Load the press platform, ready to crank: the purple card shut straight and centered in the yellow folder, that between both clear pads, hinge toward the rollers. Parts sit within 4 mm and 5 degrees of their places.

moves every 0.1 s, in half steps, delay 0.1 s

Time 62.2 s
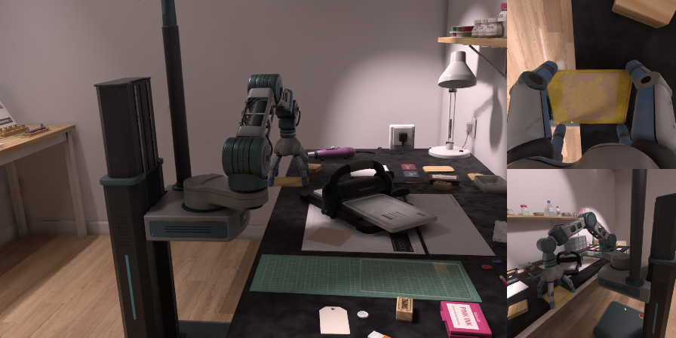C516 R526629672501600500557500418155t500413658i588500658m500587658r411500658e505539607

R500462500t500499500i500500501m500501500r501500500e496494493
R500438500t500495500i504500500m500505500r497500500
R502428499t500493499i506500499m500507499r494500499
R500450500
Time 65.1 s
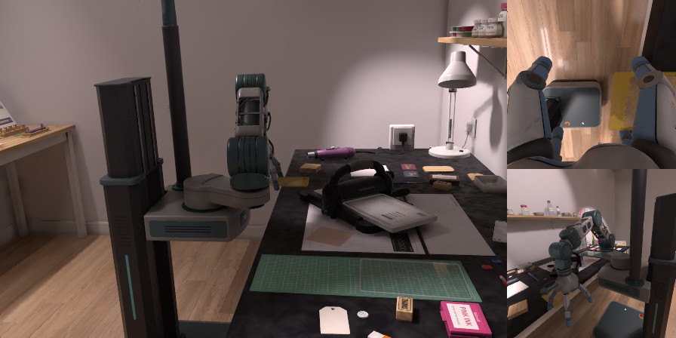C516 R499633677500600500558500418160t500409657i593500656m500593656r411500657e494538611

R500500500498500501500t500506500i498500501m500498501r505500500
Rt500502501i494500503m500494503r502500501
Rt500504502i487500505m500487505r508500503
Rt500509503i478500506m500479506r516500504
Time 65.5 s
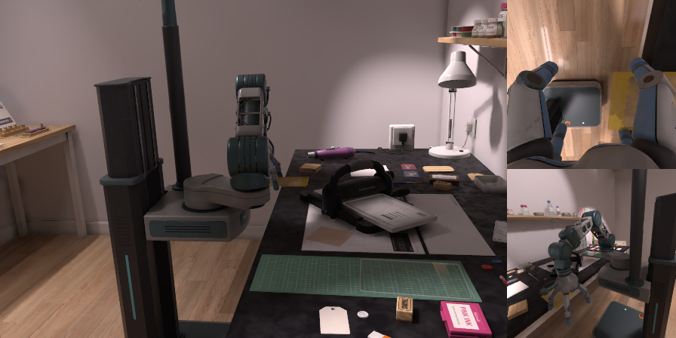C516 R499633677500600500558500418159t500414658i593500656m500593657r415500658e494539611

Rt500512503i474500506m500475506r519500504
Rr515500502
hold
hold
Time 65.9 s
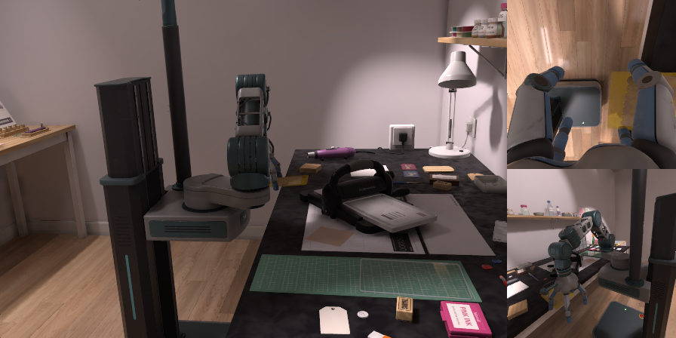C516 R499633677500600500558500418146t500426661i591500657m500591657r433500662e494539611

hold
hold
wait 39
R500490500499500493500e494488505
R497480500497500484500e483478504
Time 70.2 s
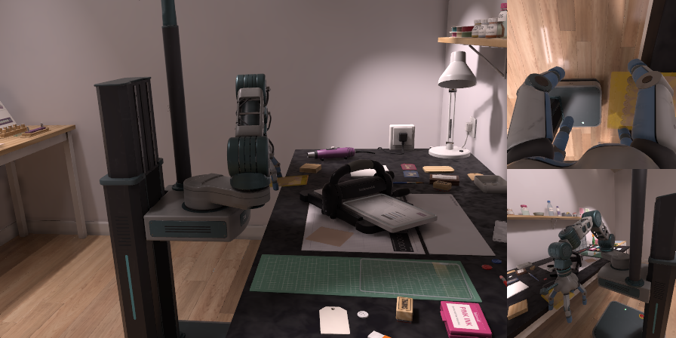C516 R499633677502600499558499418146t500426661i591500657m500591657r435500662e494538612

R496476501498498481500e478482508
R497476500498498481500e478484505
R499484498498500488500e488488507
Re498490507
